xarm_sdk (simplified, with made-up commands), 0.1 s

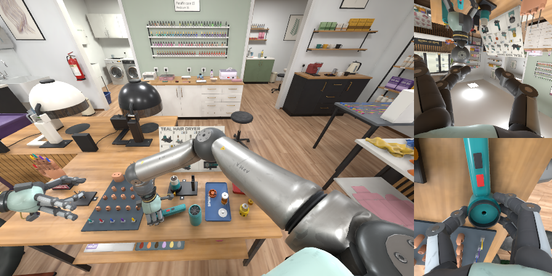R 525 59 36, -1 0 -100, -99 11 1, 51, tips 0 -33 144, 23 26 145, 0 35 147, -23 27 146. L 584 266 294, 17 -93 -34, 98 17 0, 44, tips 0 31 145, 23 -101 131, 0 -30 147, -23 -101 131. Base. Head -24 36. Camera 136 -32 729, 74 -32 -59, -40 -92 0
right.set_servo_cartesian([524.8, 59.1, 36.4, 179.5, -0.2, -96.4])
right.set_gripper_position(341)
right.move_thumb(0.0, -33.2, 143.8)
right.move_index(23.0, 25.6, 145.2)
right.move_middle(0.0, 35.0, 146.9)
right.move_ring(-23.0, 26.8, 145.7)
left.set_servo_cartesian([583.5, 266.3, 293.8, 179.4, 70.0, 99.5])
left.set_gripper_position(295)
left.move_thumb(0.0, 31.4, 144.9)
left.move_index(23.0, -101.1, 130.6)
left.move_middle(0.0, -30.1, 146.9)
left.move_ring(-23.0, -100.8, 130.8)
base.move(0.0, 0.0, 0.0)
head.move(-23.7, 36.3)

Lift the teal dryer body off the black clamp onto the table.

right.set_servo_cartesian([524.8, 58.1, 35.5, 179.5, -0.2, -96.5])
right.set_gripper_position(240)
right.move_thumb(0.0, 3.8, 129.8)
right.move_index(23.0, 14.6, 142.3)
right.move_middle(0.0, 5.0, 139.9)
right.move_ring(-23.0, 13.8, 142.7)
left.set_servo_cartesian([583.7, 266.5, 293.5, 179.5, 70.0, 99.6])
left.set_gripper_position(298)
left.move_thumb(0.0, 31.4, 145.0)
left.move_index(23.0, -103.3, 128.4)
left.move_middle(0.0, -30.0, 147.0)
left.move_ring(-23.0, -103.1, 128.6)
base.move(-0.1, -0.1, 0.0)
head.move(-23.5, 36.3)
